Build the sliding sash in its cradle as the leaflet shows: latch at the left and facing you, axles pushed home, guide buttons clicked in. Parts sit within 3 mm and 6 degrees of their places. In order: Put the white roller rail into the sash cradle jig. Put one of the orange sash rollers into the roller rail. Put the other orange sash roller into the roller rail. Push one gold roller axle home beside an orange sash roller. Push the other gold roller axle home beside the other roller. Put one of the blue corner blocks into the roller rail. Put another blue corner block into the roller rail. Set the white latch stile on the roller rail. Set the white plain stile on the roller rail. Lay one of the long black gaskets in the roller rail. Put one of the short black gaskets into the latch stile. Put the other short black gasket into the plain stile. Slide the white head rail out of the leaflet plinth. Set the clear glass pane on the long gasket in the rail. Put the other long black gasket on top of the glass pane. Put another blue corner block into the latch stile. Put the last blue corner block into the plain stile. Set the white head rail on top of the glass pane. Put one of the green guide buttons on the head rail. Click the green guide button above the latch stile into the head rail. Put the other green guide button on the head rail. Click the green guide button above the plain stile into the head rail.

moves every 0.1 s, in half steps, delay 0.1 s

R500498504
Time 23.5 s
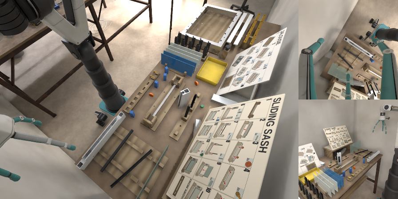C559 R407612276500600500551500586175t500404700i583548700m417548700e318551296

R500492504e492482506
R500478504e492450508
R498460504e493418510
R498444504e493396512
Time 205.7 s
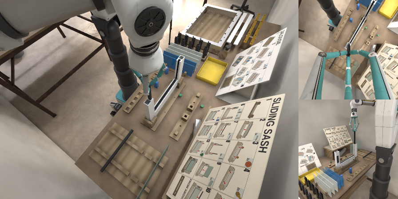C559 R491599324496598521582516445010t500490699i510506699m490506699e403532303

R502502532478502501500
R498506544474502499500
R495514546474500497500e500494500
R494522542478500495500
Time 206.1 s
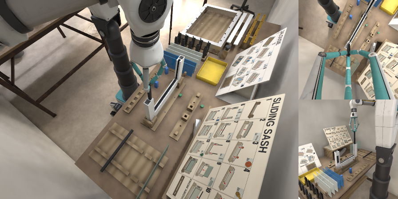C559 R491600327495599512582511443010t500490698i510506699m490506699e405531303

R494532534480500495500
R495550522
R497566512
R498582506498500500500
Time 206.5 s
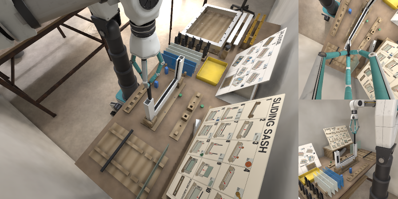C559 R491607332498600499582501442010t500490698i510506699m490506699e406532303

R498592506
R498596506e504532498
R498592506e502526498
R498576504498500498500e504524500
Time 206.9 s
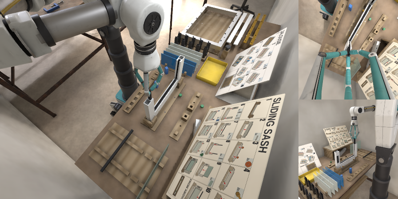C559 R491621333497600499582502443010t500490698i510506699m490506699e408536302

R498556504
R498532504
hold
hold
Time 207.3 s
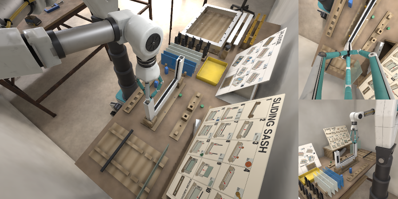C559 R490633333498600498582501443010t500490698i510506699m490506699e409540302

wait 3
Rt500501500i496499499m504499499
Rt500499500i500500501m500500501
Ri501501500m499500500
Rt500498500i501501500m499501500
